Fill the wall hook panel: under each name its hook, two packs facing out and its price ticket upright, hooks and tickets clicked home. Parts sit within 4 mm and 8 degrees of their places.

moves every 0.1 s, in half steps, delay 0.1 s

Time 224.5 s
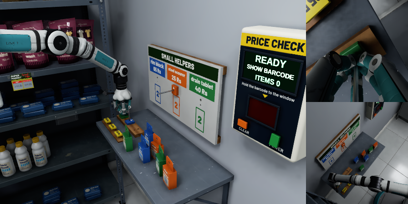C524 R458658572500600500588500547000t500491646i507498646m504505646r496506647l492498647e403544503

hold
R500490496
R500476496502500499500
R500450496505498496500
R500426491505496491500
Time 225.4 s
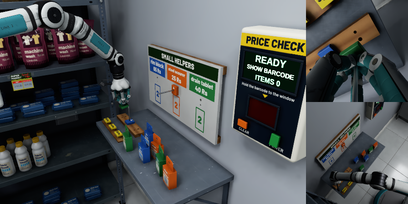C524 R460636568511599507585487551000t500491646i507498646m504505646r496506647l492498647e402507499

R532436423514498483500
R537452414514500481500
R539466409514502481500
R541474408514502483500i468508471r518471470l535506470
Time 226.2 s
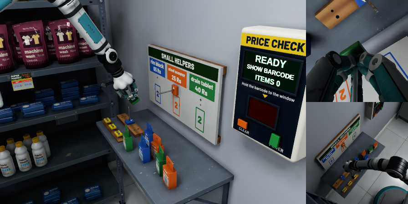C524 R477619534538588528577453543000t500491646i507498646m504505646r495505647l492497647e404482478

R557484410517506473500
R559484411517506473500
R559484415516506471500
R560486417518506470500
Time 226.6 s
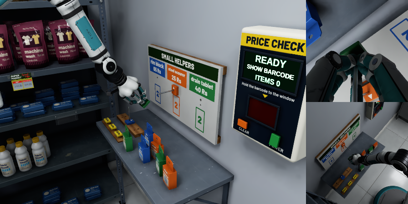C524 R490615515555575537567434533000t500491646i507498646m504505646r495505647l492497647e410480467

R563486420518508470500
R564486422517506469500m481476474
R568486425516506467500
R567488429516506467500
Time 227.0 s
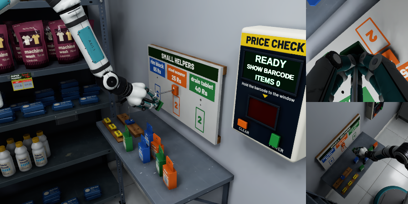C524 R506612496573552543549415519000t500491646i507498646m504505646r495505647l492497647e420488455

R568488435516504467500
R567488438514504468500
R568488446513504466500
R569490457511502465500
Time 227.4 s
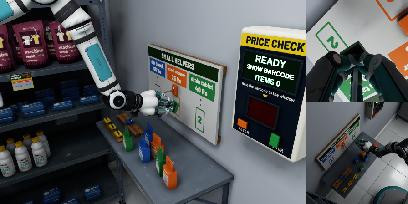C524 R520609483584531545530405509000t500491646i507498646m504505646r495505647l492497647e427497448

R562494473508500468500t500526480i468507471m481477474l536505468
R553494488508498473500
R534496498506498480500
R517498504503498488500
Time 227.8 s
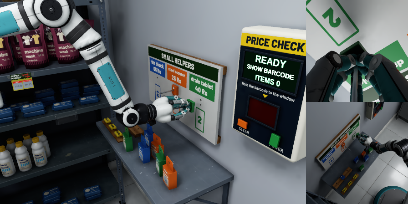C524 R535607477588507547507400502000t500491646i507498646m504505646r495505647l492497647e433512443

R506496504m481477475
hold
hold
Ri468507472m481478476r518472470
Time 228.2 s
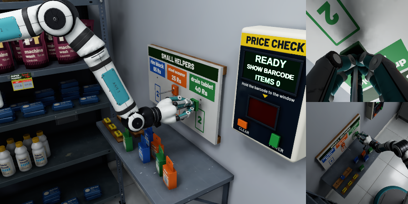C524 R538607477588501547501400500000t500491646i507498646m504505646r495505647l492497647e434516443

hold
hold
R498498501
R497498503
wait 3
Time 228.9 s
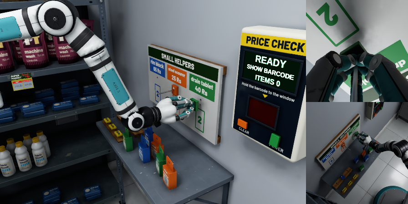C524 R538607478588501547502400500000t500491646i507498646m504505646r495505646l492497647e434516443

R500496500501502497500
R503494501498504496500t501526479i468506472m481479477r518472471
R506496504497504497500
R509496505
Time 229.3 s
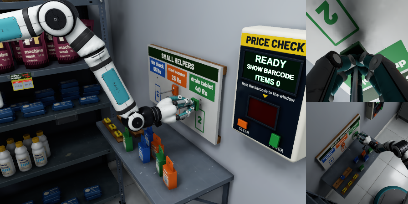C524 R539606478589500546500400501000t500492646i507498646m503505646r495505646l492497647e434517444

R507498506499502498500
R506498504
R508498503
R508496503
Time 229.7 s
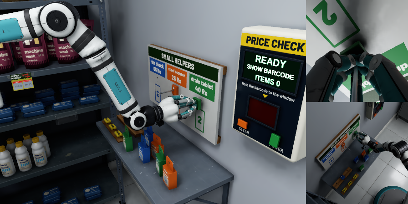C524 R541607479589500545499400502000t500492645i507498646m503505646r495505646l492497647e434518445

R507496506
R507498506m482479478l537504467
R507498506
R508498503
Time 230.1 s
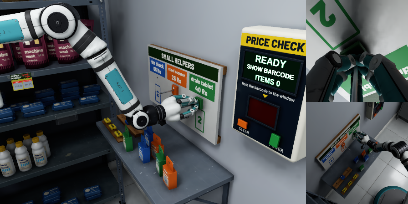C524 R543607481589500545499400502000t500492645i507498646m503505646r495505646l492497647e434519446

R509496505
R512496508
R517496510
R520496511t500524482i468510470m481473470r521473469l534511469
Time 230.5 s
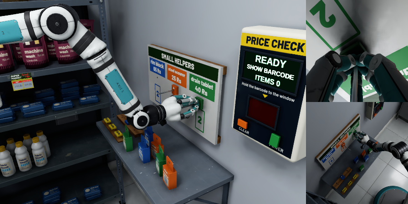C524 R543607481590500545499400502000t500492645i507498646m503505646r495505646l492497647e434520446

R525496513
R529496516
R531496517
R505504502500500500500
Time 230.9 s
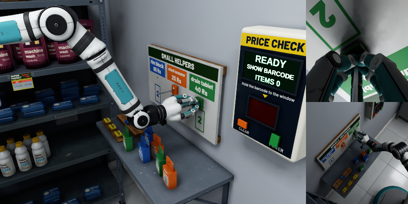C524 R543607481590500544499400501000t500492645i507498646m504506646r495506646l492498646e434521446

hold
hold
R506502504
hold
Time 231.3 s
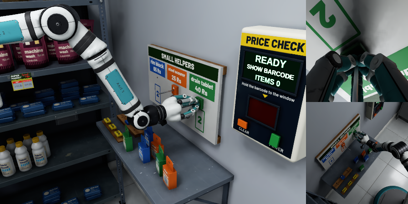C524 R543607481590500544499400501000t500492645i507499646m504506646r495506646l492498646e434520446

hold
R503502503
R501502502
hold
hold
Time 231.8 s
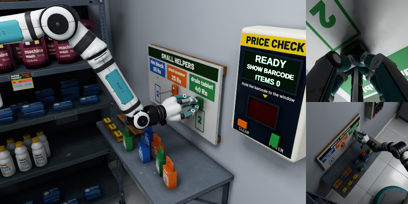C524 R543607481590500544499400501000t500492645i507499646m504506646r495506646l492498646e434520446

R499498498500500500500
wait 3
R497498499
hold
Ri468509470m480473470r520472469l533510469
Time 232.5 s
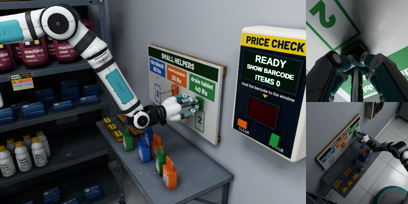C524 R543607481590500544499400501000t500492645i507498646m503506646r495506646l491498646e434520446

Rt500523482i469509470m479473470r519472469l532510469
Rt500516489i478507481m483479481r513479481l523507481
Rt500504497i495502496m493493496r502493496l505502496
Rt500498499i504500500m497500500r497500500l497500500
Rt500497499i505500500m498501500r496501500l496500500
Ri505500500l496500500
Rt500498500i504500500m499500499r499500499l496500500
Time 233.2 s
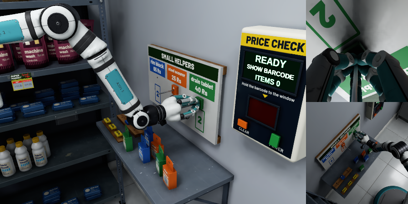C524 R543607481590500544499400501005t500489645i511497646m503508647r491508647l487497647e434520446

Rt500496500i505500500m500502498r499502499l495500499
Rt500494501i507498501m504506499r497505500l493499500
Rm505507499l494499500
Rt500497501i503498500m504505500l497499500
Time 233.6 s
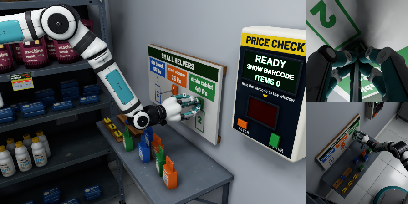C524 R543607481590500544499400501013t500484645i517497646m505511646r489511646l481496646e434520446

R495496498t500497501i503498501m503504501r499504500l498498500
R487500495i502498501m502502501l500499500
R477502488499500503500r500502500
R463498479497504514500i500499500
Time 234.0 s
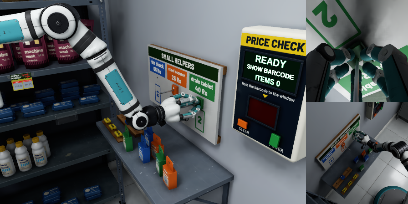C524 R541607479590501544500400502022t500480646i520494647m509515646r488515646l479495646e434518445

R449494472493506525500i499500500m501500500l501500500
R434492470491508530500r501500500
R425490469490508533500m501500500l502499500
R416484478489508535500t500501500
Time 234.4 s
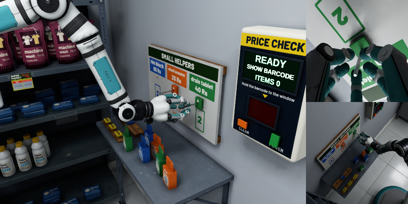C524 R528607473589523539522403507022t500480646i519494647m510515646r488515647l480494646e429500444

R411474491489506535500l501500500
R408462514488504533500i499500500m501500500l501500500
R411452532489500531500
R419444549489496529500
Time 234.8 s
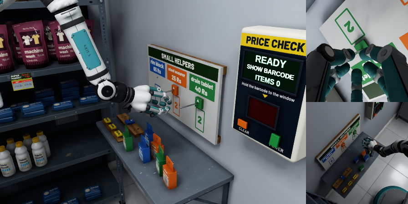C524 R510601473583545533543411513022t500481646i519494647m511515646r488515647l481494646e419483445

R428442560490494526500
R436442569490494522500
R441444576492492521500
R445454583492490521500
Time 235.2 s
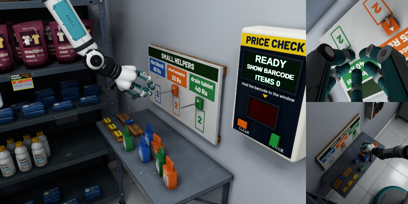C524 R495590487572561532557421521022t500481646i518494647m511515646r488515647l482494646e401466450

R446466587491490524500
R450484591490490526500
R455500592489490524500
R464514583490492522500
